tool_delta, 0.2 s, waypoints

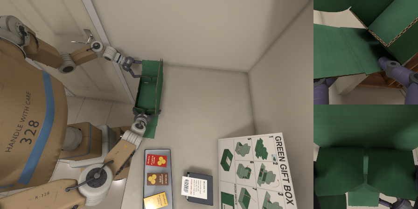R -93 797 325, 10 67 74, -99 0 13, 126, tips 0 -80 142, 0 79 143. L -115 766 581, 81 56 -18, -52 54 -67, 35, tips 0 28 145, 0 -24 145. Base. Camera 1670, -4 91 41, 100 4 0

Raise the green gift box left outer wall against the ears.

R500499500500500500500t500499500i500500499 L504502492489494515517t500507501i500490501 B500500500
